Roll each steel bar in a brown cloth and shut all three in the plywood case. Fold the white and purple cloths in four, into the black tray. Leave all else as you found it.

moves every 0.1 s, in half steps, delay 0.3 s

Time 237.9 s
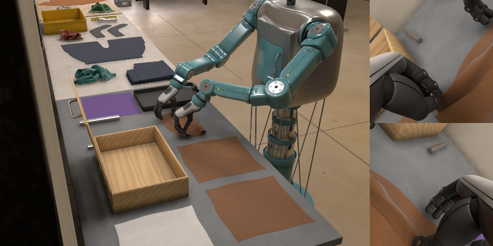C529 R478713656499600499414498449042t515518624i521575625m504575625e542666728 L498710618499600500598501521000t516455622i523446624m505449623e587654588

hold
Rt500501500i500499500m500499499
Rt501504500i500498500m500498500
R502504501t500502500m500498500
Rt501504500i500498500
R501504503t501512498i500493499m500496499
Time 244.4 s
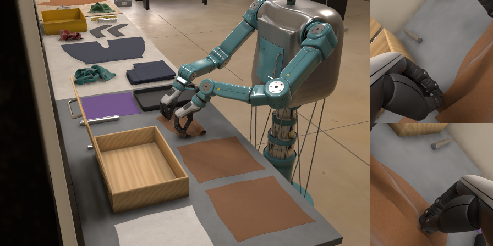C529 R481715657498600499414498449000t514547624i522551626m505546625e544669731 L498710618499600500598501521000t516455622i523446624m505449623e587654588

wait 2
R502498501t505532483i496477488m501491494
R502494501t503519491i497485493m500496497
R500492500t502498499i499502500m500507501
R498490499t501494501i498503500m501504501
R498490499t500488502i496507501m500508501
R498490499t501490502i498502500m500504501
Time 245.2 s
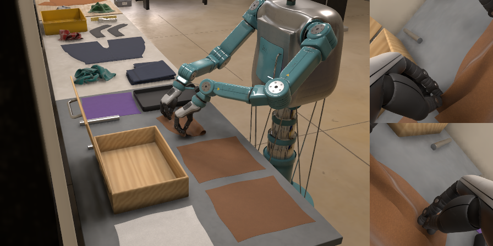C529 R481714657498600499414498449000t515550623i525547624m504547624e544669731 L498710618499600500598501521000t516455622i523446624m505449623e587654588

R500492500t501485502i500506500m500510501
R500492500t501488503i500503501m500506502
R497492501501500498500t500483503i501509501m499511502
R495492502t500493500i499503500m500503500
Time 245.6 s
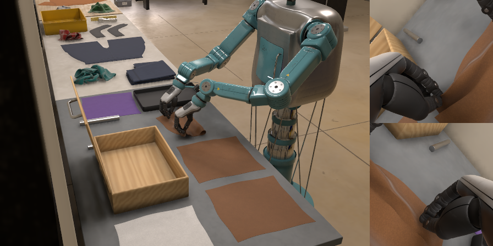C529 R481713657498600499414498449000t514549621i522553625m504550624e543668731 L498710618499600500598501521000t516455622i523446624m505449623e587654588

R493492501t500492500i499507500m500507500
R493492501t500498500i499502500m500502500
R493494501t501494501i499506500m500506500
R492494503t501498501i500502500m501502500
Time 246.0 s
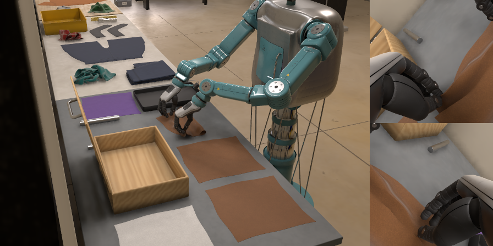C529 R481711658499600499414499449011t514534624i522559626m504559625e543668731 L498710618499600500598501521000t516455622i523446624m505449623e587654588

R490494502501500498500t501493500i500507499m501507500
R490494502t500499500i500501500m500501500
R488494502t500494500i500506500m500506500
R490494502t500490500i500510500m500510500
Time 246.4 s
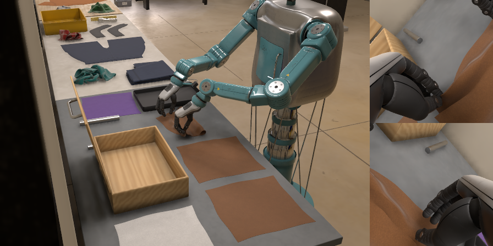C529 R479709658499600499414499449021t515529625i521565626m504565625e542667731 L498710618499600500598501521000t516455622i523446624m505449623e587654588

R495496502t500487500i500512500m500512500
R497500501t500491500
Rm500504500
hold
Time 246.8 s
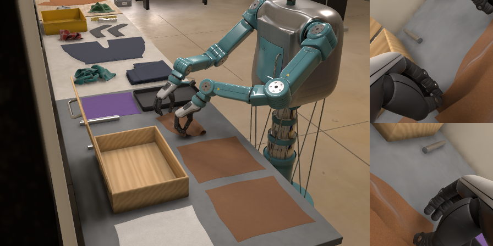C529 R477708658500600500414500449038t515521625i521574626m504574625e540665730 L498710618499600500598501521000t516455622i523446624m505449623e587654588

hold
R494506504500498500500t500501500i500499500m500499500
R487512510500494500500t500503500i500498500m500497500
R484516513499490502500t500506499i500497499m500498499
R487514510499490502500t500503500i500497500m500498500
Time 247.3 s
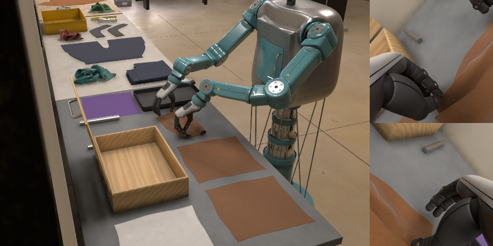C529 R477708659500600500414500449050t515514625i521579626m504580625e540665730 L498710618499600500598501521000t516455622i523446624m505449623e587654588

R491514507499490502500t500503500i500497500
R495512502499492502500t500508499i500494500m500497500
R497512503500494500500t500499500i500499500m500499500
R500510500t500498500i500501500m500499500
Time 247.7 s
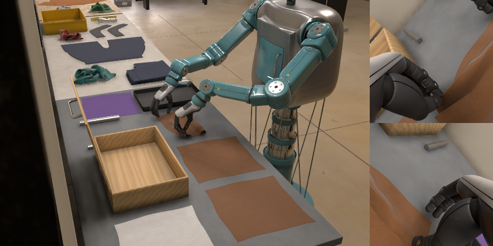C529 R474712661499600499418499443043t515519624i521576625m504577625e539665732 L498710618499600500598501521000t516455622i523446624m505449623e587654588

R500510500 Lm500507497
R500510500
R500510500
R501508498 Li497521490
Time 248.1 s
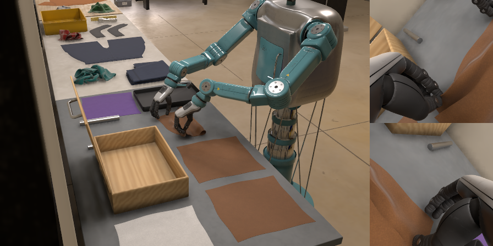C529 R473714661499600499420499441041t515519624i521575625m504575625e539665732 L498710618499600500598501521000t516455622i523446624m504449623e587654588

Lt503473485
hold
Lt504472485
hold
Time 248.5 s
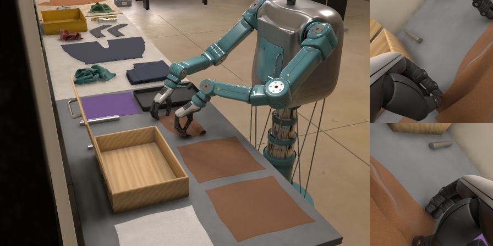C529 R473715661499600499420499441042t515519624i521575625m504575625e540665731 L498710618499600500598501521000t516455622i521446625m504450623e587654588

Li499522489
R501506503t501502500i500498500m500499500
Rt501506499i500496499m500498499 Lm501507496
R503506503t501501500i500499500m500499500
Rt501508499i500495499m500497499
Rt501515497i500491498m500495499
Rt502518496i499488497m500494498
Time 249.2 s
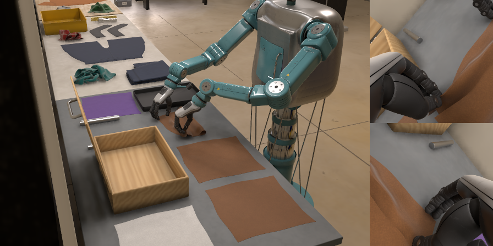C529 R473715661499600499420499441039t515520624i521573625m504574625e540665731 L498710618499600500598501521000t515454622i521446625m504450623e587654588

R502504501t501517496i499489498m500494499
Rt501508499i500495500m500495500
R502500501t500499501i500500501m500497501
Rt499495502
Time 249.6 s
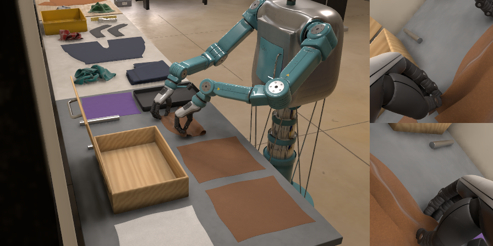C529 R473716661499600499420499441019t516533622i521564623m504569624e540665732 L498710618499600500598501521000t515454622i521446625m504450623e587654588

Rt499494502i500502501
Rt499492502i500504501m500502500
R501502503t499489503i501507502m500504501
Rt499489502i501508501m500504501
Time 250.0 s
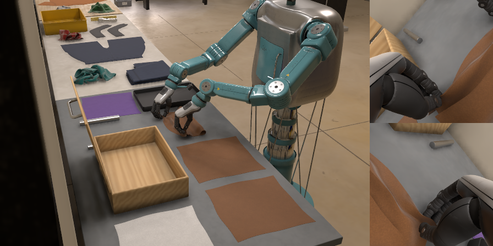C529 R474716661499600499420499441010t516538621i521560623m504565624e540665732 L498710618499600500598501521000t515454622i521446625m504450623e587654588

Rt500490502
Rt500491501
Rt500494501i500499500m500499500
R502506501t500498501i500501500m500501500
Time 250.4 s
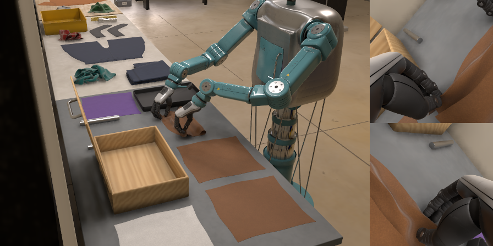C529 R474715661499600499420499441023t515530623i521567625m504568625e540665732 L498710618499600500598501521000t515454622i521446625m504450623e587654588

R504506502t500506500i499498500m500499500
Rt501511498i499495499m500497499
Rt502514496i499492498m500495498
Rt501510498i500494499m500496499
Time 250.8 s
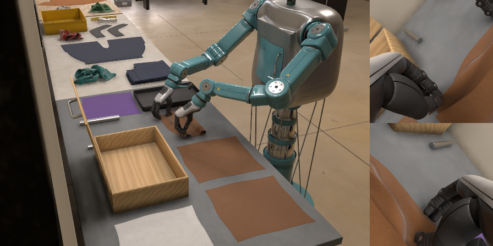C529 R474715661499600499420499441029t515525624i521569625m504569625e540665732 L498710618499600500598501521000t515454622i521446625m504450623e587654588

hold
Rt500501500
R501502503i500499500m500498500
R501502503t500499500
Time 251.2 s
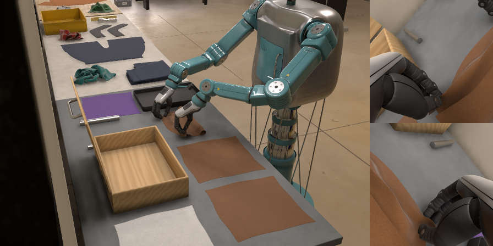C529 R474715662499600499420499441010t516539621i521562623m504564624e540666732 L498710618499600500598501521000t515454622i521446625m504450623e587654588

Rt500498502i500501501m500499501
Rt500497502i500502501m500501501
R502502501t500499501i500501501m500500501
Rt499500500i500499500m500498500
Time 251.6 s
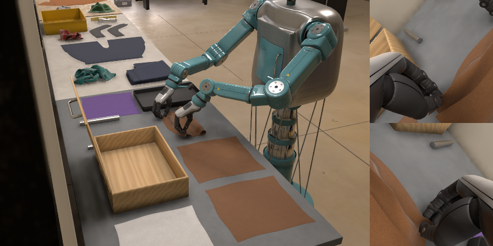C529 R474715662499600499420499441008t516539621i521561624m504563624e540666733 L498710618499600500598501521000t515454622i521446625m504450623e587654588

Rt500499500i500500501m500499500
R501504503t500498501
Rt500497501
Ri500501500
hold
Rt500498501
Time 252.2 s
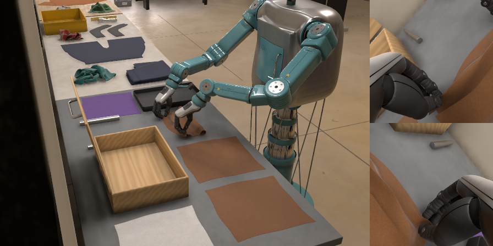C529 R475715662499600499420498441010t516537623i521561625m504562625e540666733 L498710618499600500598501521000t515454622i521446625m504450623e587654588

hold
Rt499497501
R502504501i500501501
Rt500503500i500498500m500499500
R501504503t501509497i500494498m500497499
Rt501511497i500492498m500496499
Rt501511496i500493498m500495499
R502502501i500494498
Rt501510496i500493497m500497499
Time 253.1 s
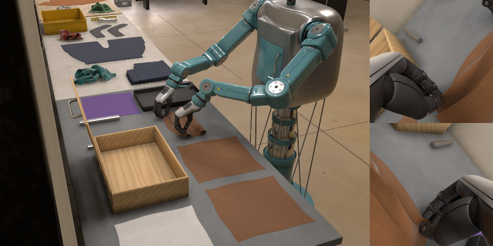C529 R475715662499600499419499441001t516542622i521557624m504560624e541666734 L498710618499600500598501521000t515454622i521446625m504450623e587654588

R501502503m500497499
Rt501510496
R502502501i499492498
R502502501
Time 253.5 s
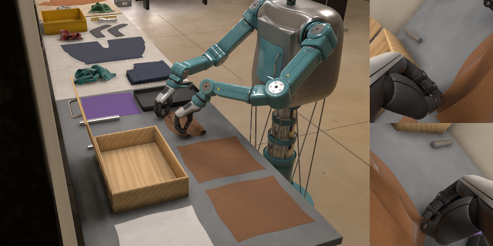C529 R475715662499600499419499441000t516543622i521557624m504557624e541666734 L498710618499600500598501521000t515454622i521446625m504450623e587654588

R502502501t501510496
Rt501511496m500497499
R502502501i500492497
hold
Ri500491497m500496499
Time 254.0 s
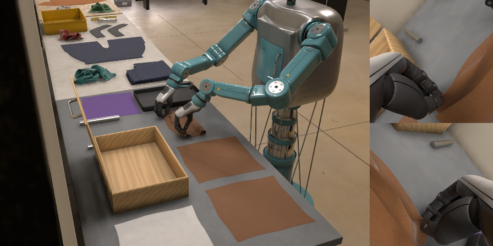C529 R475715663499600499419499441000t515543622i521557624m504557624e541667734 L498710618499600500598501521000t515454622i521446625m504450623e587654588

hold
Rt501512496
hold
Rt501512495
Rt501512495i499490496m501496498
hold
R502500501500502500500 L502498501
R506492502500504500500 L504494502
R507484503500504500500 L507492503
R506478502500504500500 L507490503
R506478502500504500500 L509490504
